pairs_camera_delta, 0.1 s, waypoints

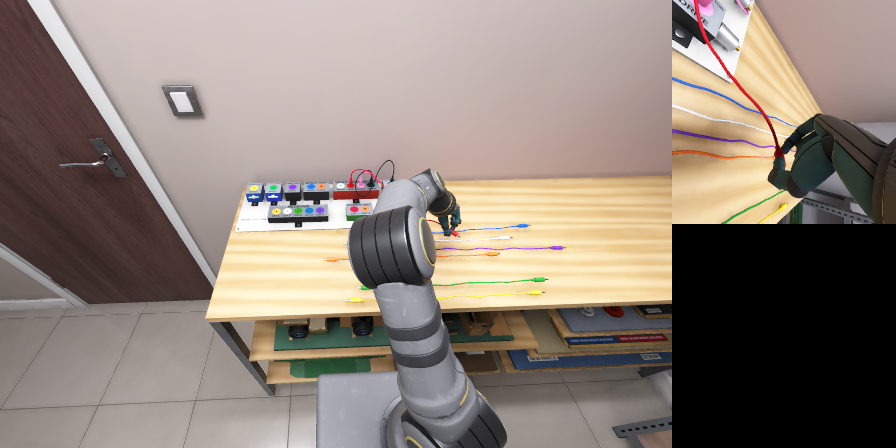R 316 23 731, 33 85 41, 65 -52 55, 2, tips 15 28 90, 15 48 92, 5 37 53. Base. Camera 645, 0 -68 -73

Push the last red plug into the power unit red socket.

position x=-74 y=-42 z=+20 rotation rx=+11.9 ry=-26.8 rz=+5.9 grip=-2 thumb thumb_x=+1 thumb_y=+8 thumb_z=-4 index index_x=+1 index_y=-7 index_z=-4 middle middle_x=+0 middle_y=+0 middle_z=+0 | base forward=+0 left=+0 turn_left=+0.0
